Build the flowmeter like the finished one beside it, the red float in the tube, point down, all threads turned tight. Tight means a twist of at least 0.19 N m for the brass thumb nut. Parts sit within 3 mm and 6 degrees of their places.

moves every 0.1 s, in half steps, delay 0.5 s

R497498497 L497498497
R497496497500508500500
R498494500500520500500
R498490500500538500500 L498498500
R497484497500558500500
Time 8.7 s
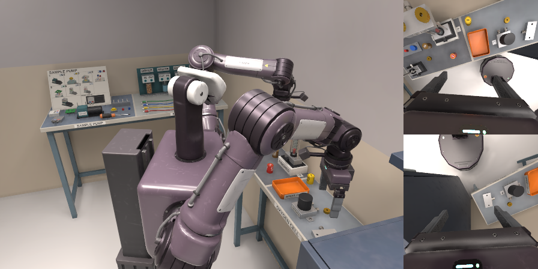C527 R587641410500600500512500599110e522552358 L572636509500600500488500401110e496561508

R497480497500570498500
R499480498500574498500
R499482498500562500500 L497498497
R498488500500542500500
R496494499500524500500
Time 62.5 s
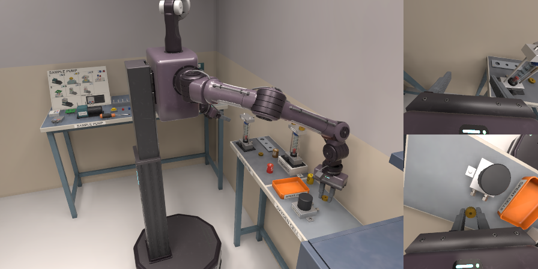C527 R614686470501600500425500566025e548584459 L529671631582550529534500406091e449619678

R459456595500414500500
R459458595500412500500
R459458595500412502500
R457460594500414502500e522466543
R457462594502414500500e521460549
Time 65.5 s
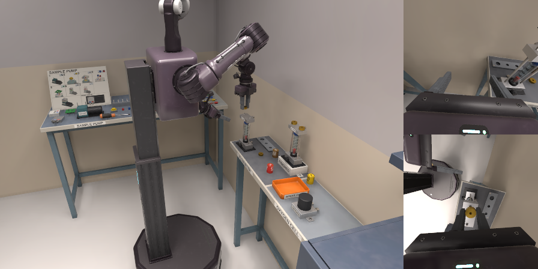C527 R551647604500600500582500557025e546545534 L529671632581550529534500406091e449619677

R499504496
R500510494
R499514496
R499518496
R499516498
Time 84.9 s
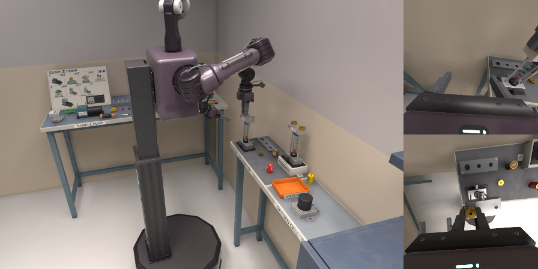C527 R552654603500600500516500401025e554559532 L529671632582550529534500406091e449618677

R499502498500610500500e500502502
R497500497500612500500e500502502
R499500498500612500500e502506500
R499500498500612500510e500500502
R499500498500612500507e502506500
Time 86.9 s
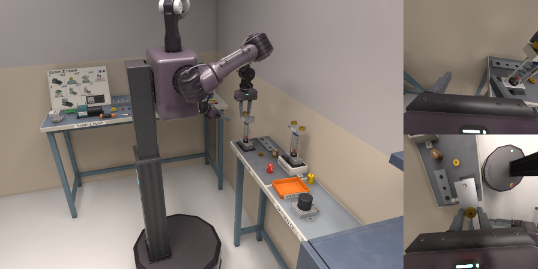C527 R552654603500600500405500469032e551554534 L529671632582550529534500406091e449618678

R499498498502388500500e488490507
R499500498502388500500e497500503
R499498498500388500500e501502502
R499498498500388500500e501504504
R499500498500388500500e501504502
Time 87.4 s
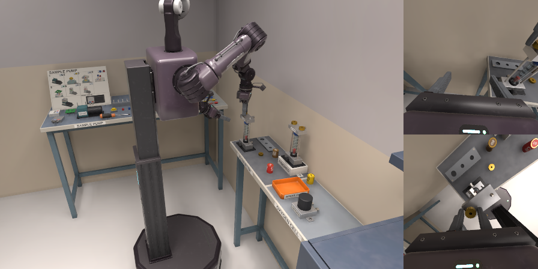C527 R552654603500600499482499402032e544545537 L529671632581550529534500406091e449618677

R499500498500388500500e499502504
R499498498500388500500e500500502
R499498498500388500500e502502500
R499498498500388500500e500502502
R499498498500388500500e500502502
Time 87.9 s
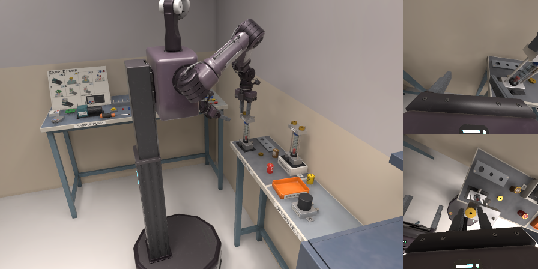C527 R552654603500600500578500437032e542543538 L529671632582550529534500406091e449618677

R499498496500388500500e500502500
R499498498500396500489e502504500
R499500498500434500500
R499500498500476500500
hold
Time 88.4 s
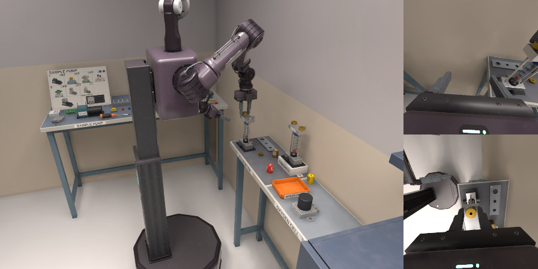C527 R552654603500600500593500538032e542543538 L529671632582550529534500406091e449618677

hold
hold
hold
R499498496500500500496
hold
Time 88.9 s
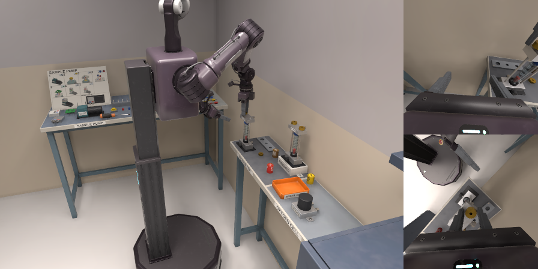C527 R552654603500600500544500590032e542543538 L529671632582550529534500406091e449618678

hold
R499498496500548500500
R499500498502596500500
R499500498502610500500
R499502498500612500500
R497502497500614500500
R497502497500612500500
R497502497500612500500
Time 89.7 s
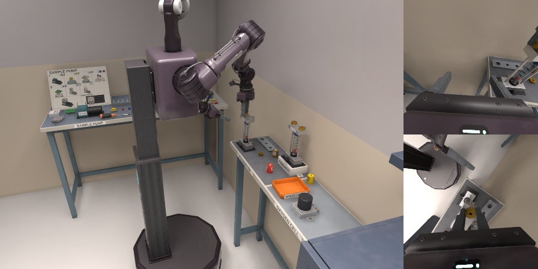C527 R552654603500600500565500576023e543544537 L529671632582550529534500406091e449619677

R497502497500612500500
R497502497500612500500
R497502497500612500500e513530497
R497502497500614500500e504512499
R497502497500612500500e502508500
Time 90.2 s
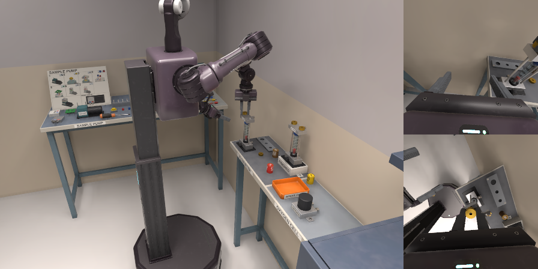C527 R552654603500600499598500479023e550553534 L529671632582550529534500406091e449618677

R497500497500612500500e500502502
R497500497500612500500e500500502
R497500497500612500500e499502504
R497500497500612500500e499502504
R497500497500612500500e501506504
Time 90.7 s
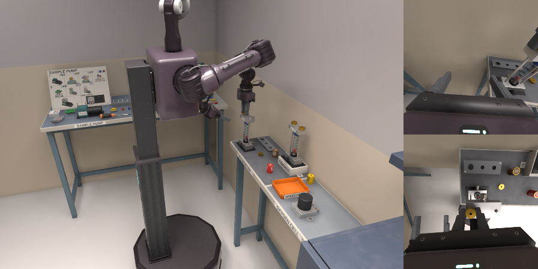C527 R552654603500600500528500404023e554560533 L529671632582550529534500406091e449618678

R497500497500614500500e499502506
R499500498500614500500e499504506
R499500498500612500500e499502506
R499500498500612500500e499502506
R497500497500614500500e499504506
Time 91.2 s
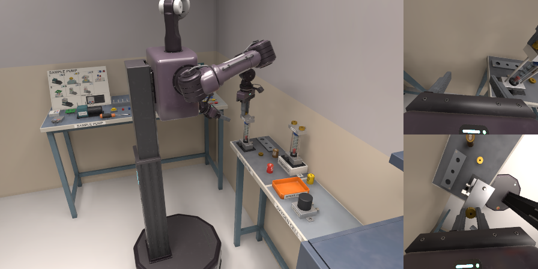C527 R552654603500600500429500429023e554560532 L529671632581550529534500406091e449618678

R497500497500614500500
R499500498500604500512
R499498498500566500500e503514503
R499496498500524500500
hold
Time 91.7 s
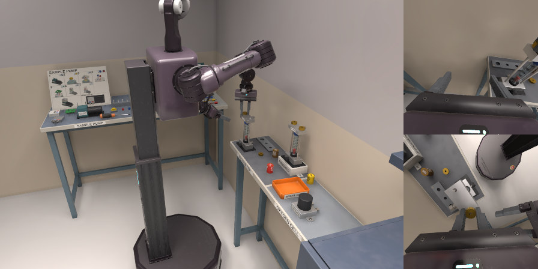C527 R552655603500600501404500529023e554560532 L529671632582550529534500406091e449618678

R499498498500500500500
R499498498
hold
hold
hold
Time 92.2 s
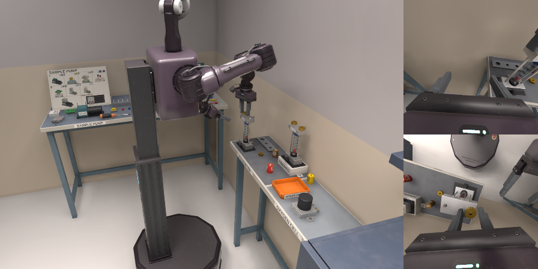C527 R552654603500600500439500579035e555564532 L529671632582550529534500406091e449618678

R499494498
R499490498e495486503
R499482496e491476502
R497476495e492474500
R500470492500496500500e495478495
R508468484500492500500e498480485
R517482465500488502500e505488470
R528496447500484500500e511492455
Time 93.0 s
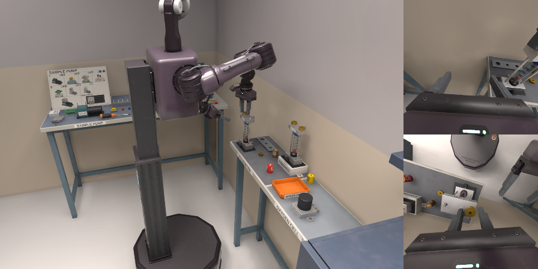C527 R552653603500600500439500579035e555562532 L529671632582550529534500406091e449618678

R539506429500480500500e515494440
R545510419500476500507e513494431
R544516423500476500500
R540526432500476500500
R535546443500476500500
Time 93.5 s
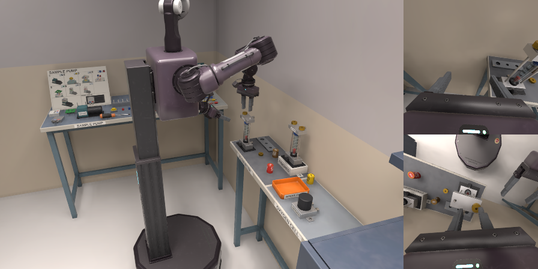C527 R555647598500600500433500574035e554556527 L529671632582550529534500406091e449619677

R528566454500476500500
R520582468500476500500
R514592477500474500500e512542511
R506596485500474498500e510542519
R502594490500474498500e509544523
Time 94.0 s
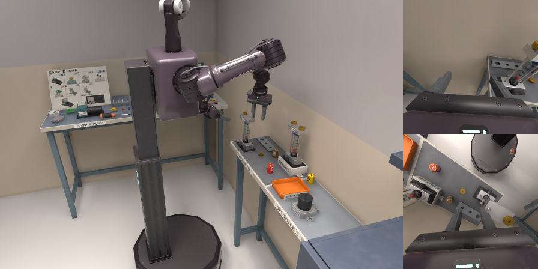C527 R567652578500600500418500558042e558556510 L529671632582550529534500406091e449618678

R500586494500476500500
R500572498500482500500
R500552498500490498500
R499532498
R499514498
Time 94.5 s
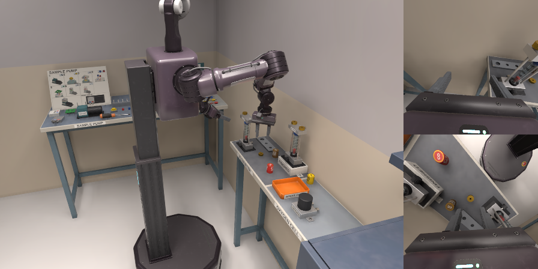C527 R571677572500600500407500536042e561566508 L529671632581550529534500406091e449618678

hold
hold
R497504497
R497512497
R497522497e503528497
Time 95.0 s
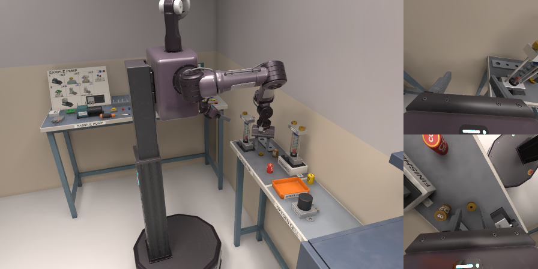C527 R571692571500600500403500525042e562576513 L529671632581550529534500406091e449618678

R497528497e503536497
R497526495e501526502
R499516498502500500478
R499506498
R499502498
hold
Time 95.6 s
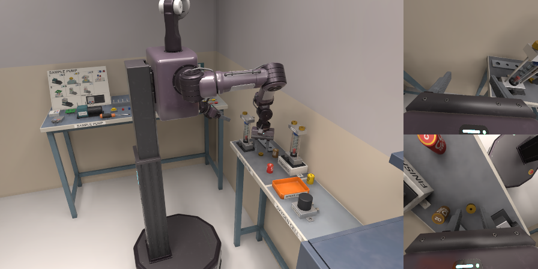C527 R571695571500600500403500525042e562579513 L529671632582550529534500406091e449618678

hold
hold
hold
R499500498500500500496
hold
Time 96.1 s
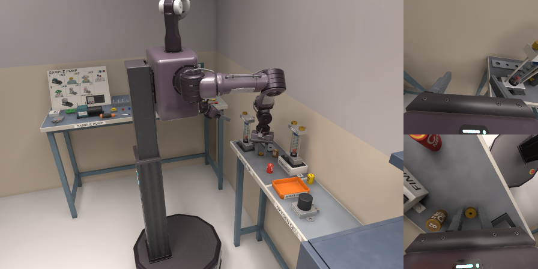C527 R571700571500600500403500525027e563583513 L529671632582550529534500406091e449618678

hold
R499492498
R499482498500494500500
R500472498500468500500
R499464498500438500500
R499458498500420500500e499468498
R499454498500412500500
R499454498500410500500e497468495
R498456500500408500500e495466495
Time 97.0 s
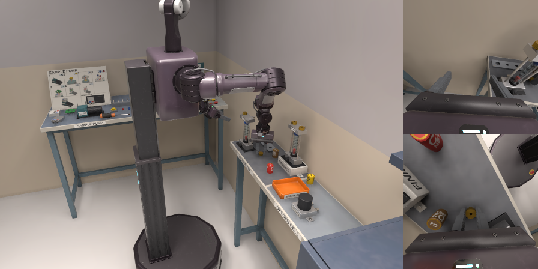C527 R571699571500600500403500525024e563582513 L529671632581550529534500406091e449618678

R500454500500408500500e494464500
R498454500500406500500e495470497
R498454501500408500500e495472497
R496456499500408500500e495478497
R498456501500408500500
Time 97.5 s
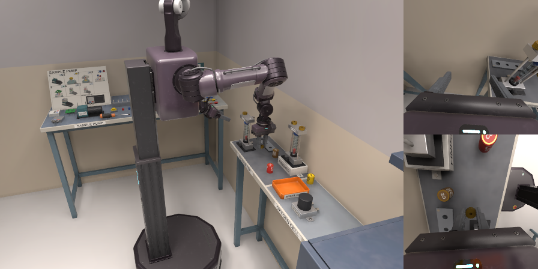C527 R571687571500600500412500452024e562572512 L529671632582550529534500406091e449618678

R495456503500408500500
R495454505500408500500e488466505
R492456506500408500500e489472501
R492458508500408500500
R491458510500408500500
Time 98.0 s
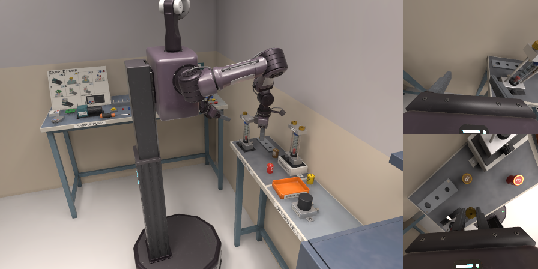C527 R571675572500600500481500402024e560564510 L529671632582550529534500406091e449618678

R488460515500408502500
R483464518500408502500
R481468520502408500500e475460525
R478468521502408500500
R478468521500408500500
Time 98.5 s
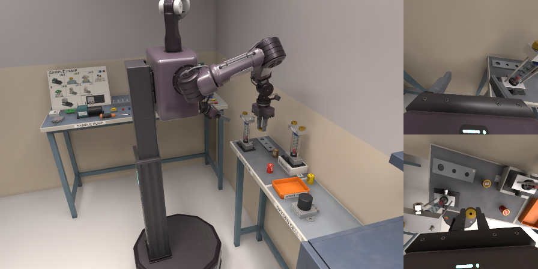C527 R569663574500600499564499423024e557554511 L529671632582550529534500406091e449618678

R478468521500408500500
R478468521502408500500
R477468519500408500500
R477470519500410500500
R477474519500412500500
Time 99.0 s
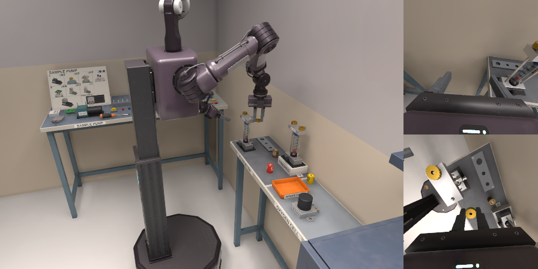C527 R565653579500600500600500501024e550542516 L529671632582550529534500406091e449618678

R482494514500418500500
R487514509500430500500e498506518
R493524502501458502500
R499524498
R499514498
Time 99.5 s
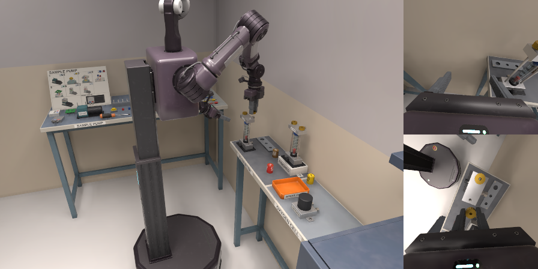C527 R559645586500600500563500577024e542533522 L529671632582550529534500406091e449618678

hold
R497498497500500498500
hold
hold
L504498484e487522486
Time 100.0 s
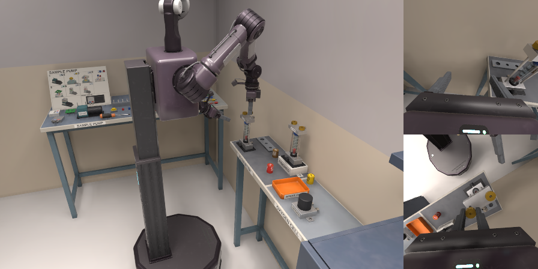C527 R557648588499600500518500598024e540533526 L529671632581550529534500406091e449618678

L508498469e477546469
L511500449e468572447
L515498434e464588423
L518498422e462598398
L521500408e468598372
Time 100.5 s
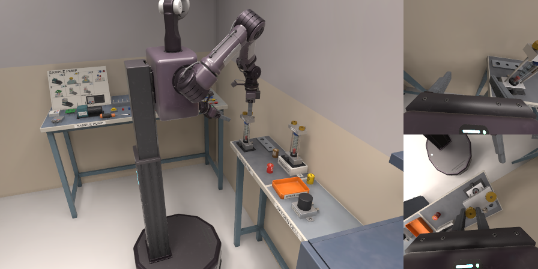C527 R556648588500600500518500598024e540533526 L529671632582550529534500406091e449618678

L522500405e477584362
L519496408e483560370
L516496420e487538387
L510498435e488524408
L506498452e492514434
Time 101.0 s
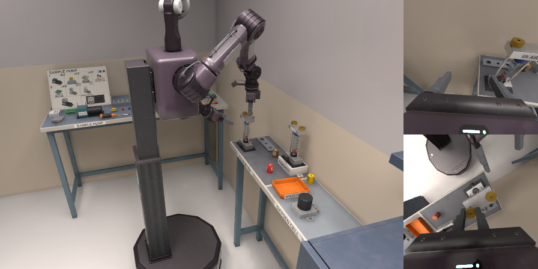C527 R556648588500600500518500598024e540533526 L533671618581550529534500406091e440639660

L504498466e500506459
L503498480
L499498489
hold
L498498500
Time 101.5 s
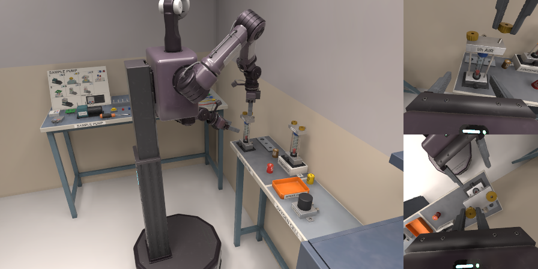C527 R556648588500600500518500598024e540533527 L539671595581550530534500406091e435654627

hold
hold
hold
L498500500
hold
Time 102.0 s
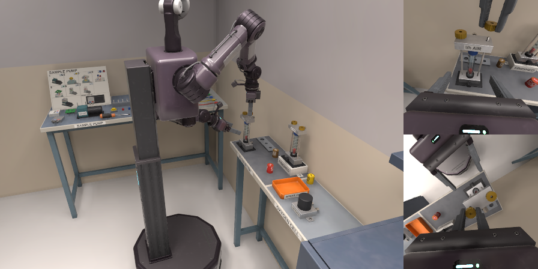C527 R557648588500600500518500598024e540533527 L539670590581550529534500406091e435655620

L498500500
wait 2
L508498502
L519498505500502500500e501500496
L536498511500504500500e495500486
L550498515500506500500e499502481
L553498518e515506489
L551498517e530508497
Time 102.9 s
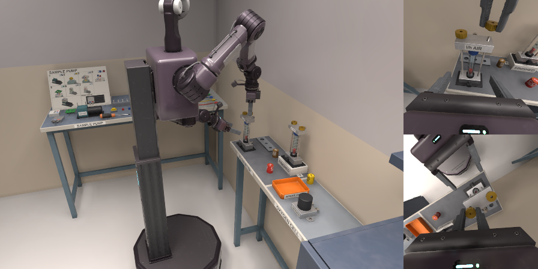C527 R556648588500600500518500598024e540533526 L540671590581550529534500406091e435655621

L540498514
L523498508500500500471
L510498502
L504498501
hold
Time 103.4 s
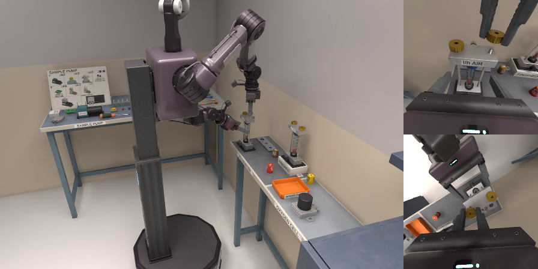C527 R556648588500600500518500598024e540533527 L552671595582550527531500405091e436656618

hold
hold
hold
hold
hold
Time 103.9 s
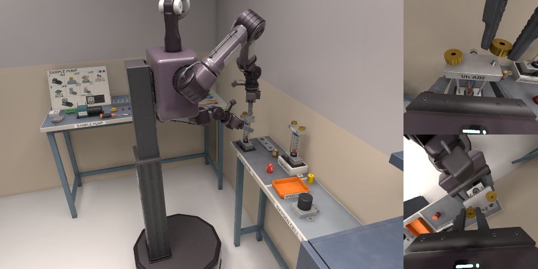C527 R556648588500600500518500598024e540533526 L557671596582550527531500405091e440657618

hold
hold
R498504500
R499510498 L498498500500500500494
R499516498
R499518498
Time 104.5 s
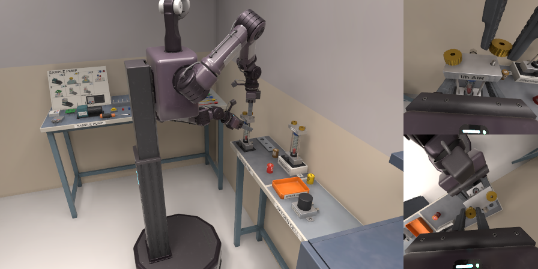C527 R556648588500600500518500598024e540533526 L557671596582550527531500405067e440657618

R498516500
R498512500
hold
hold
R498504500500550500500
R498504500500598500500
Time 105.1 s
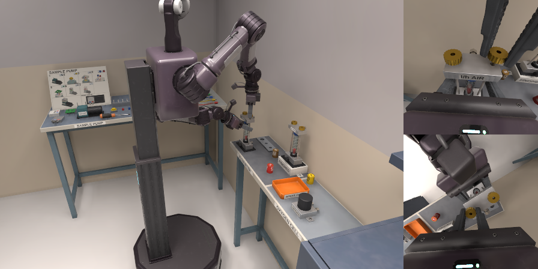C527 R557652588500600500518500598024e541535528 L557671596582550527531500405067e440657618

R498506500500616500500
R499506498500618500500
R499506498500618500500
R497506497500618500500e523532489
R497506497500618500500
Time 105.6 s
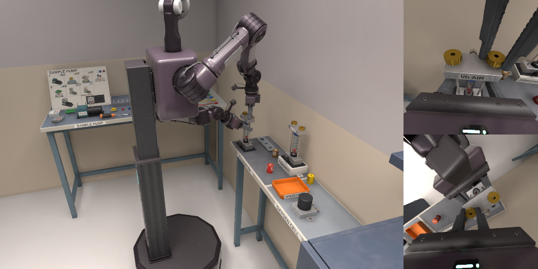C527 R556653588500600500532500595024e543537527 L557671596582550526531500405067e440657618

R497506497500618500500
R497506497500618500500
R497506497500618500500
R494506499500618500500e516532494
R494506499500618500500
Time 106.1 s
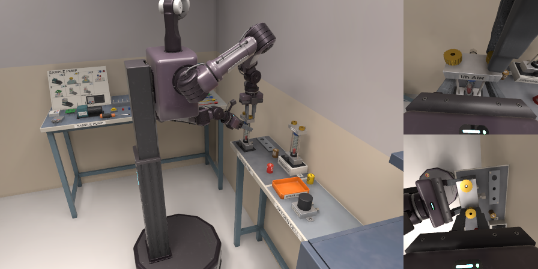C527 R557653588500600500599500514024e550545523 L557671596582550526531500405067e440657618

R494506499500618502500
R494506499500618502500
R494506499500618500500e507516498
R494506500502618500500e502506500
R494504500502618500500e500502502
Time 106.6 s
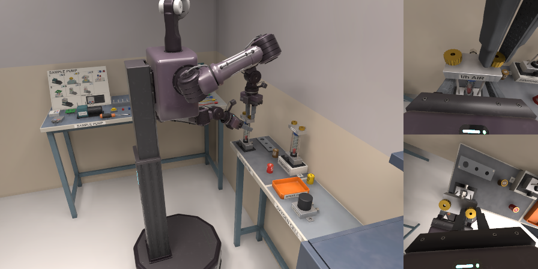C527 R557653588501600500557500418024e555554520 L557671596582550526531500405067e440657618

R494504500502618500500e502508500
R496504501500616500500e501504502
R496504501502616500500e501506502
R496504501502618500500e500500502
R496504501502618500510e501506502
